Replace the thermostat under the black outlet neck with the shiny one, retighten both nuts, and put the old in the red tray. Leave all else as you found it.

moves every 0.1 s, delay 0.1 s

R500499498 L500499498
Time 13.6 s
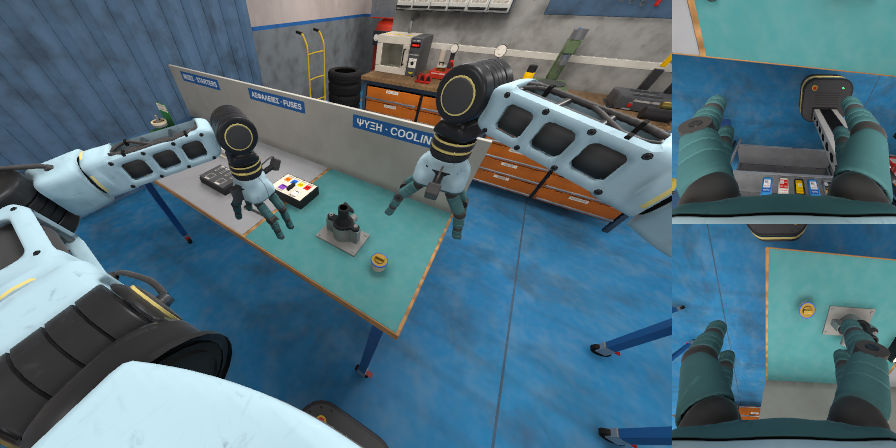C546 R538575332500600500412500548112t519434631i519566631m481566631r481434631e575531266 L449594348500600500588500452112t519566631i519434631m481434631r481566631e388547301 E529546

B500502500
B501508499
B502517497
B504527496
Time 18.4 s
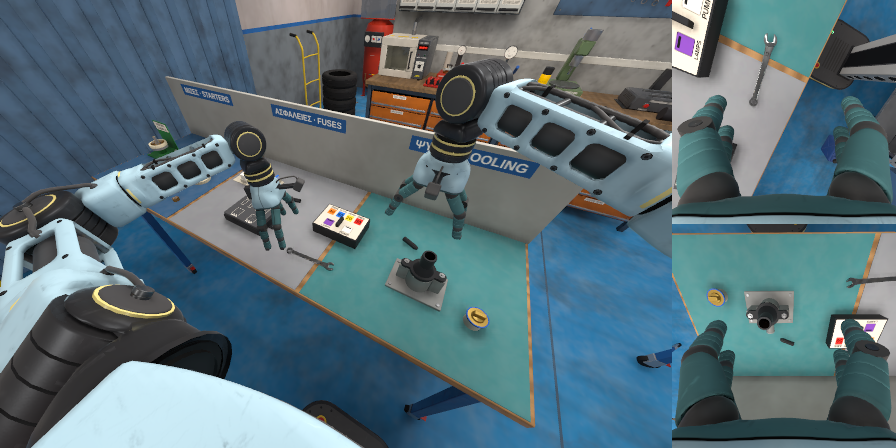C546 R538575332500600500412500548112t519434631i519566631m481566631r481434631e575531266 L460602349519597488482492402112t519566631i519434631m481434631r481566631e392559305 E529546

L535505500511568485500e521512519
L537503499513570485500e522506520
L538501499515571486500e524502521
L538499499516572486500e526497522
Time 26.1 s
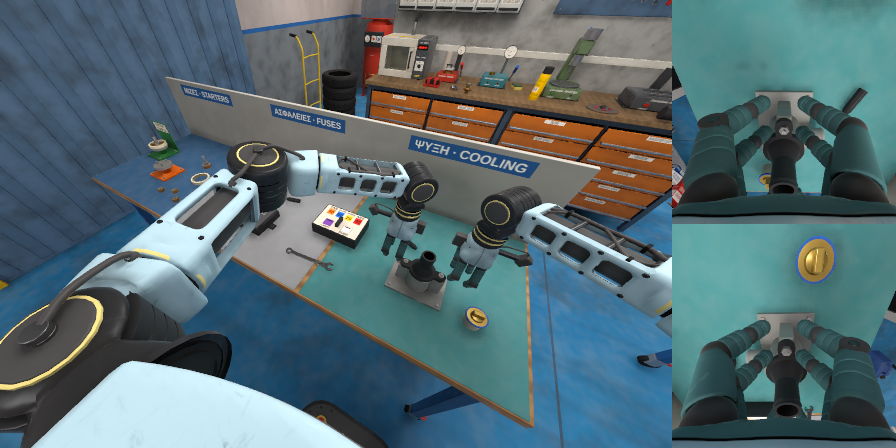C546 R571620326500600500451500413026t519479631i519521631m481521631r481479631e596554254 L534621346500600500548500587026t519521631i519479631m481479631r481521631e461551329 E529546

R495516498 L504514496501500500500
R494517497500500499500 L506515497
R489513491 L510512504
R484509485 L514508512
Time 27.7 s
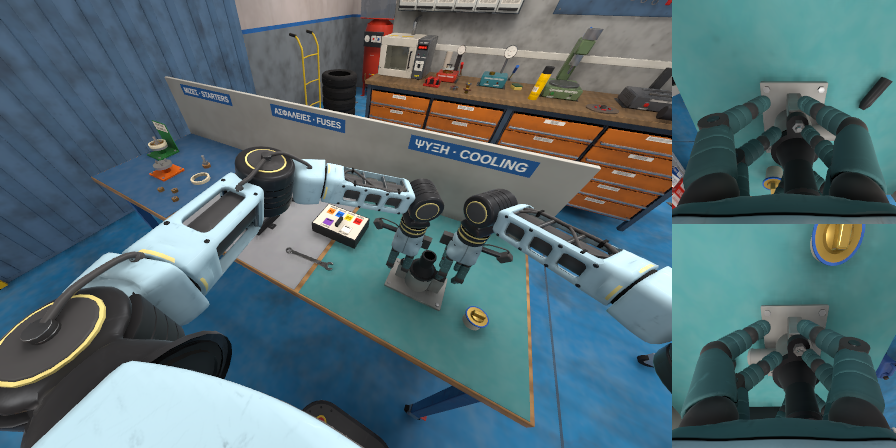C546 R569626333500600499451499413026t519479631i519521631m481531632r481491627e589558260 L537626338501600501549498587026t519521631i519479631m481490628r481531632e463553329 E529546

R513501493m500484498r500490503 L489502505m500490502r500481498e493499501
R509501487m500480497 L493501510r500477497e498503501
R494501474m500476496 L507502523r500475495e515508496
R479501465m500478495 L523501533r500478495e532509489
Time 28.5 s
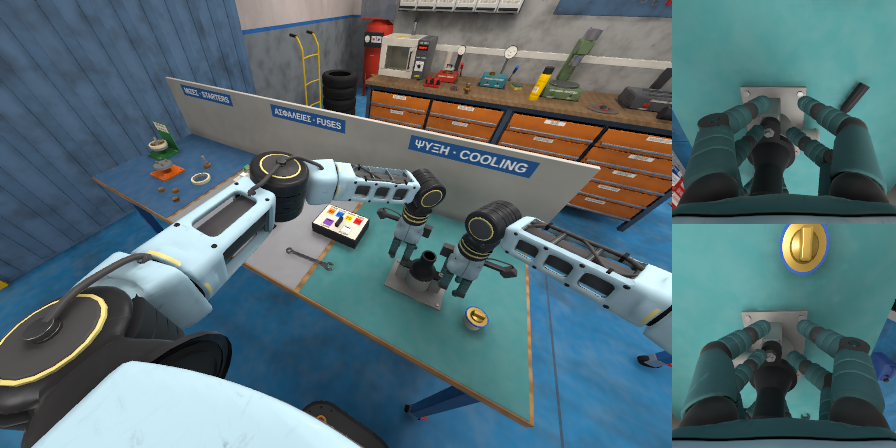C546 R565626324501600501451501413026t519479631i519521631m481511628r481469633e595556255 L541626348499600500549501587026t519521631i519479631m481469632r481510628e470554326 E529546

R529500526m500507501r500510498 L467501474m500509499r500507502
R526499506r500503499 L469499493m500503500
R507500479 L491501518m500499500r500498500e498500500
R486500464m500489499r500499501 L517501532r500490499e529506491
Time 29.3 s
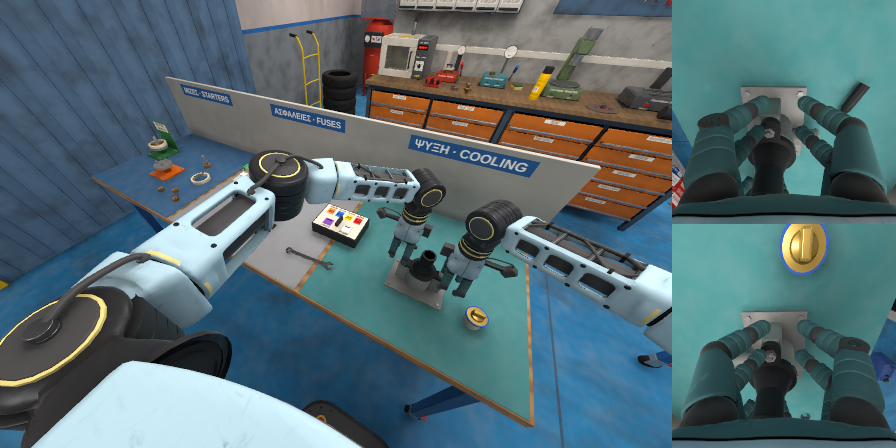C546 R565626324501600501451501413026t519479631i519521631m481520631r481469633e595556255 L541626348499600500549501587026t519521631i519479631m481469632r481521631e470554326 E529546

R528500526r500510498 L467501474m500508499
R526499506r500503499 L470499493m500503500
R507500479r500500499 L492500518m500499500e500500500
R486500464m500489498r500498500 L517500531r500489499e528505491
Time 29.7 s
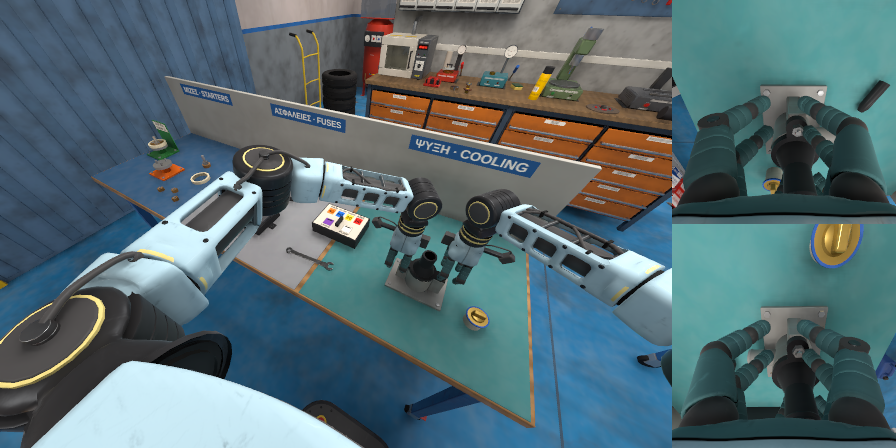C546 R570626331500600499451499413026t519479631i519521631m481531632r481481631e591557258 L536626340501600501548499587026t519521631i519479631m481481631r481530632e462553329 E529546

R472500472m500491498 L532500524
R473500492m500497500 L529499504r500498500
R493500518m500500501r500504500 L506500478
R514500534m500501501r500511499 L482501466m500512498r500501500
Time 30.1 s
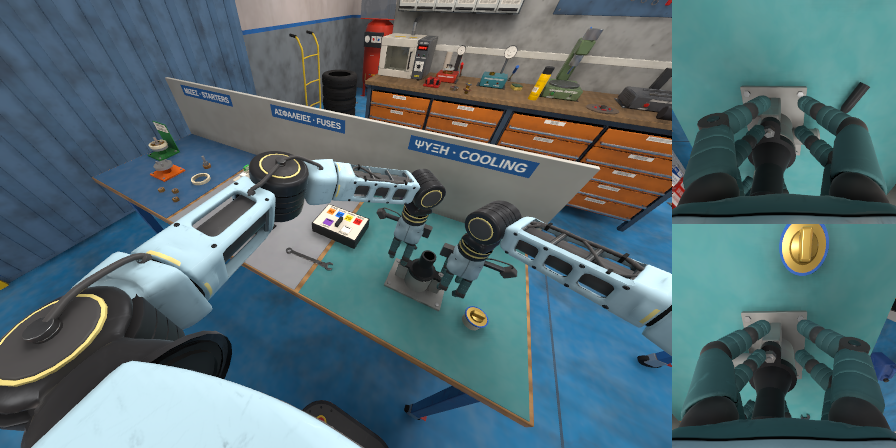C546 R565626324501600501451501413026t519479631i519521631m481520631r481469632e595557255 L541626348499600500549501587026t519521631i519479631m481469632r481520631e470554326 E529546

R528500526m500501500r500510499 L467501474m500508499e465491513
R526499505r500504499e501500500 L469499493m500503500
R507500478m500495499r500500499e517496486 L492500518m500499500
R487500465m500489498r500499500e521492481 L517500532r500489498
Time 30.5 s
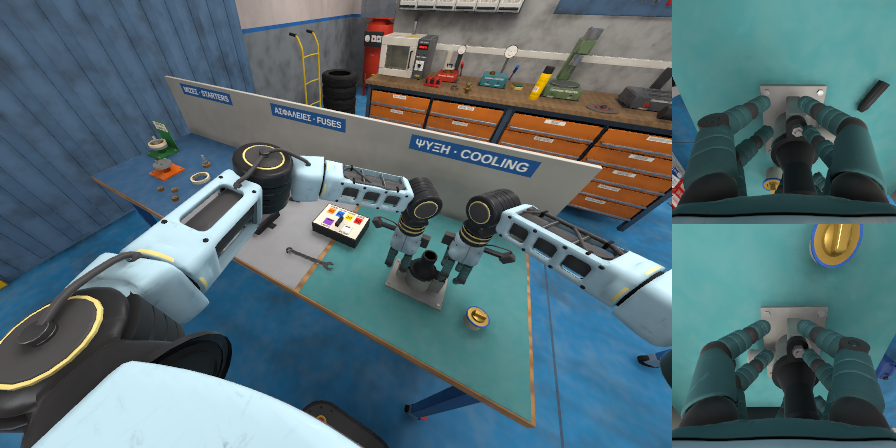C546 R570625331500600499451499413026t519479631i519521631m481530632r481480631e591557258 L536625340501600501549498587026t519521631i519479631m481481631r481530632e462551329 E529546

R472501472 L532500524r500494499
R473500492m500498499 L528499504r500498500
R492500518 L506499478m500505500
R513500534m500501500r500511498 L482501466m500512499r500501500
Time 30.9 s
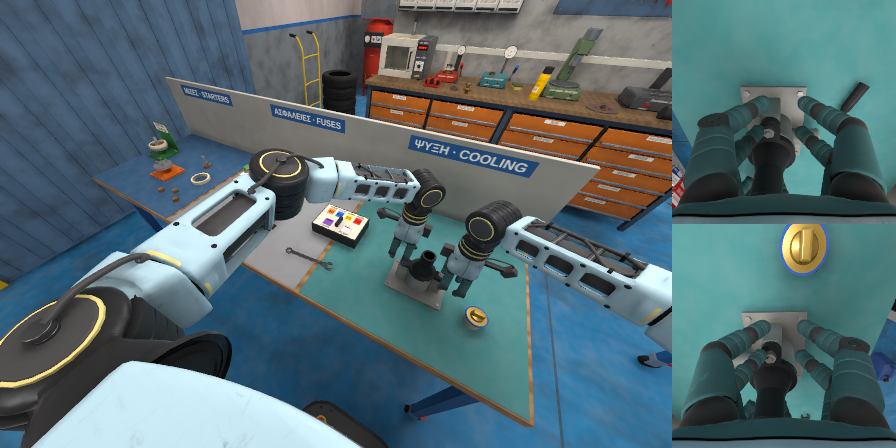C546 R565626324501600501451501413026t519479631i519521631m481520631r481469633e595556255 L541626348499600500549501587026t519521631i519479631m481469632r481520631e470553326 E529546

R528500526r500510498 L467501473m500509499
R527498507r500503499 L468499491m500503499
R516498487r500500501 L483499510m500499500
R504498478m500488499r500499501 L499498518m500498500r500489499
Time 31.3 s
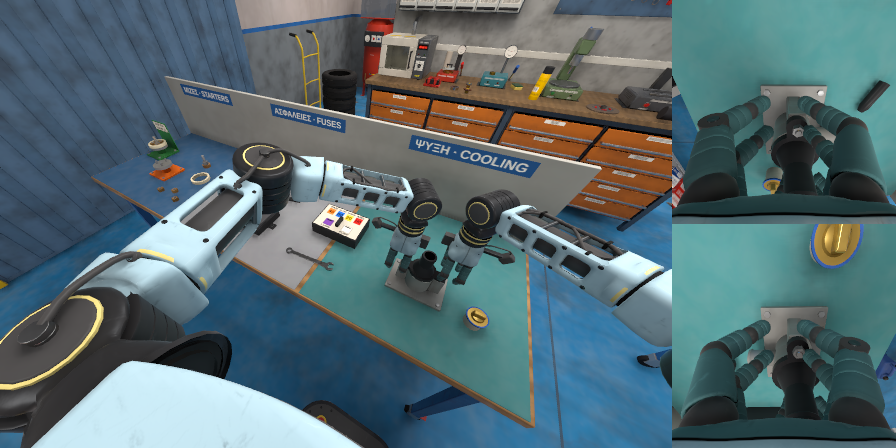C546 R570626331500600499451499413026t519479631i519521631m481531632r481481631e591557258 L536626340501600501548499587026t519521631i519479631m481481631r481531632e462552329 E529546

R496498481m500489499r500499500 L508498516r500492499
R495499488m500496500 Lr500497500
Rm500501500 Lr500500499
Rm500502500 Lr500501500
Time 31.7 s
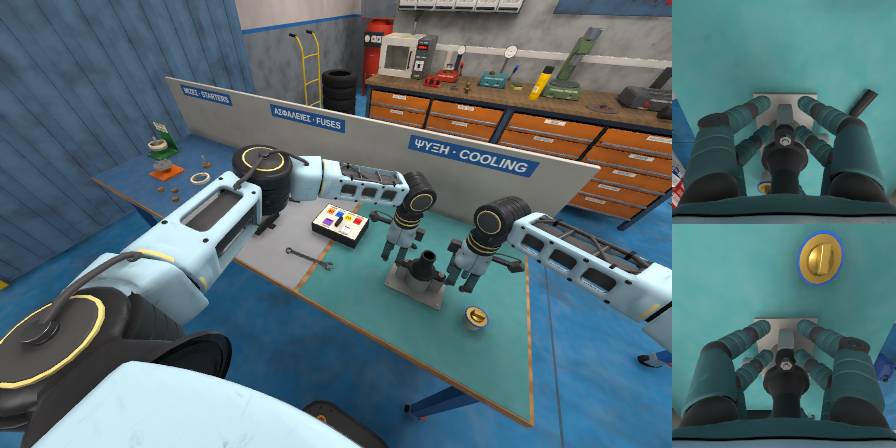C546 R571626326500600500451500413026t519479631i519521631m481519631r481480631e595557254 L535626345499600500548500587026t519521631i519479631m481479631r481520631e462553329 E529546

hold
hold
L500499499
hold
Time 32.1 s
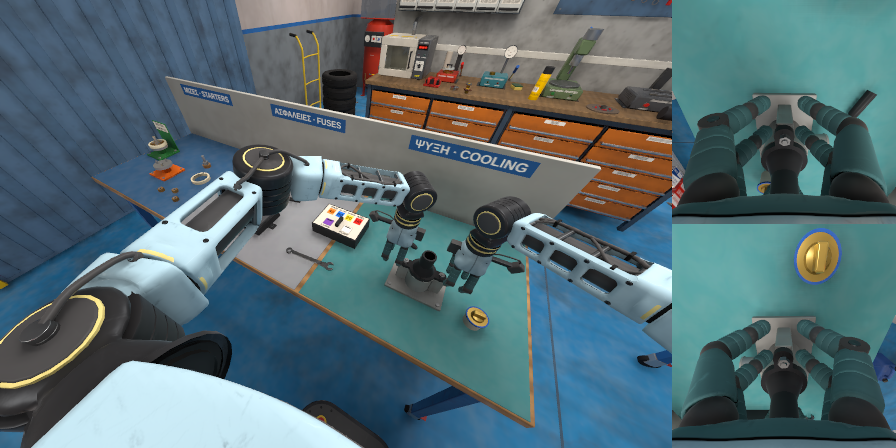C546 R571626326501600500451500413026t519479631i519521631m481521631r481479631e596557254 L535626345500600501548500587026t519521631i519479631m481479631r481521631e463553329 E529546

L500499500
L500499500
hold
R500499499
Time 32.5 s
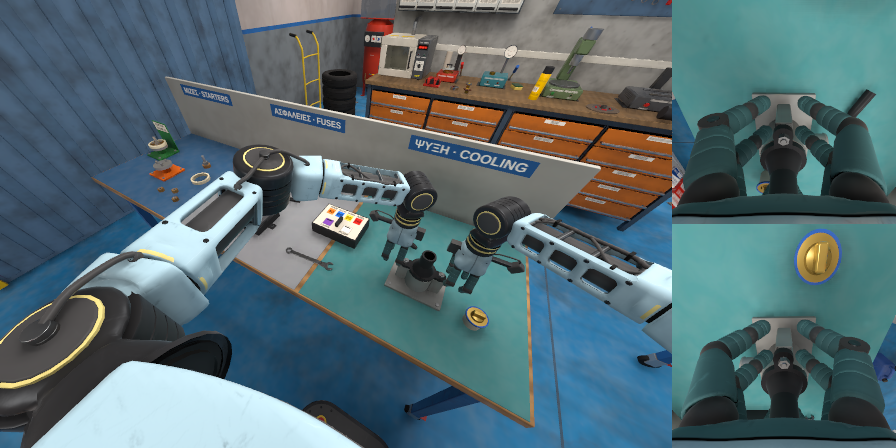C546 R570626326501600500451500413026t519479631i519521631m481521631r481479631e595557254 L535626345500600501548500587026t519521631i519479631m481479631r481521631e463553329 E529546

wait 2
R491500491 L508500507
R482501485e503499497 L517501512
R474502489e497499503 L525501508
R477501502e488499512 L523501494
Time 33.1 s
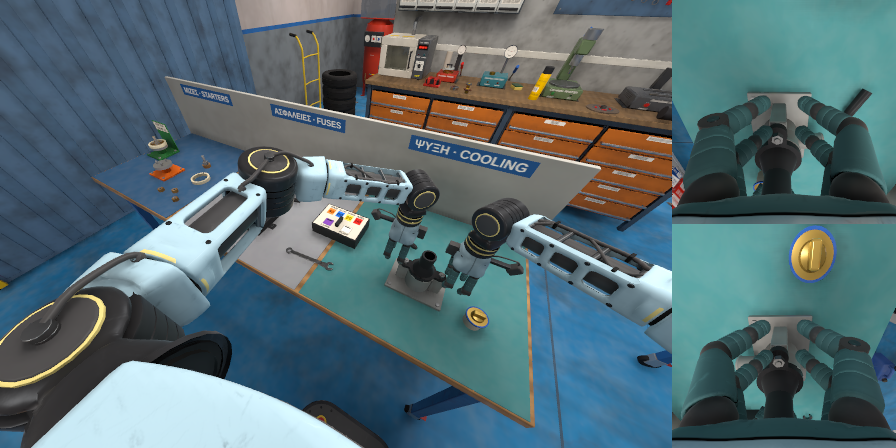C546 R568626324501600500451500413026t519479631i519521631m481521631r481479631e596557253 L538626347499600500549500587026t519521631i519479631m481479631r481521631e466553327 E529546

R494501522 L507500474m500508499
R516500534r500514498 L484501464m500514498
R530499526r500511498 L468500473m500510498e465493513
R526499505r500503500 L469499493m500503499e470493509
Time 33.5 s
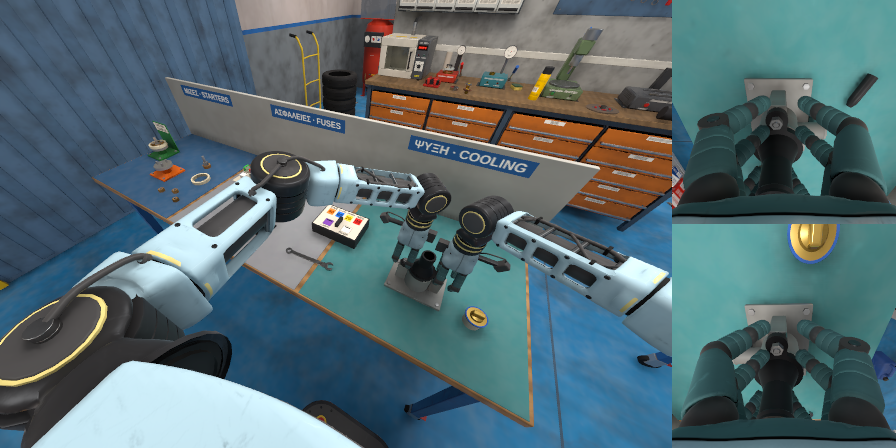C546 R565626329501600500451500413026t519479631i519521631m481521631r481477631e591557258 L541626343499600501549500587026t519521631i519479631m481478631r481521631e467554327 E529546

R506500479r500499500 L492500518m500499500
R485500465m500488498 L517500532r500489498
R471501472 L532500524
R474500492m500497499 L528499504r500498500
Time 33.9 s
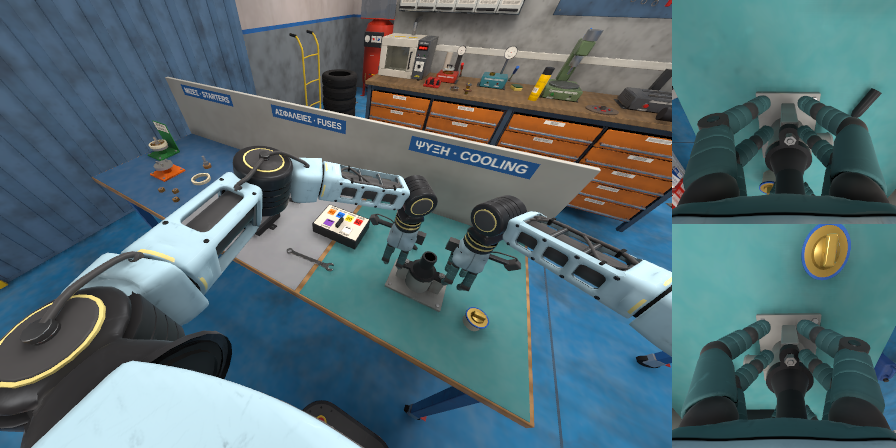C546 R570627326501600500451500413026t519479631i519521631m481523631r481480631e595558255 L537627345500600501548500587026t519521631i519479631m481480631r481522631e465554328 E529546

R493500518m500501500 L506499479
R513500533m500501500r500511498 L482500466m500512498r500501500e476492509
R527499526r500509499e485502513 L466500474m500508499
R525498505r500503500e501499500 L469499493m500503500
